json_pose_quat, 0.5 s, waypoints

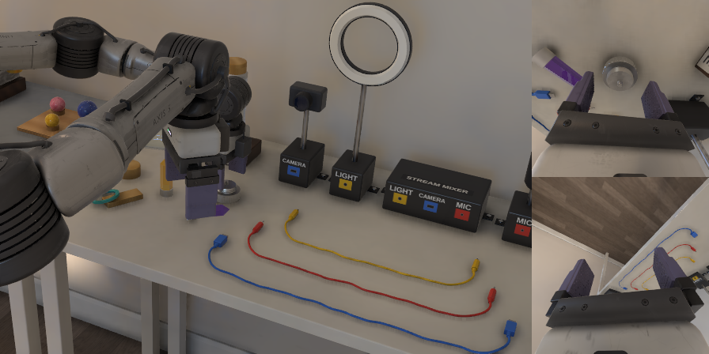R 457 -328 319, 0 0 -100, 0 100 0, 94. L 672 160 55, 0 0 -100, 77 64 0, 75. Base. Camera 216 -1191 828, 33 81 -48, 94 -34 6
{"right": {"position": [0.457, -0.328, 0.319], "rotation": [0.000, 0.000, 1.000, 0.000], "gripper": 0.094}, "left": {"position": [0.672, 0.160, 0.055], "rotation": [0.001, -0.423, -0.906, -0.001], "gripper": 0.075}, "base": [0.000, 0.000, 0.000]}

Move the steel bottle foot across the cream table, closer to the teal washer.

{"left": {"position": [0.673, 0.157, 0.017], "rotation": [0.000, -0.424, -0.906, -0.002]}}
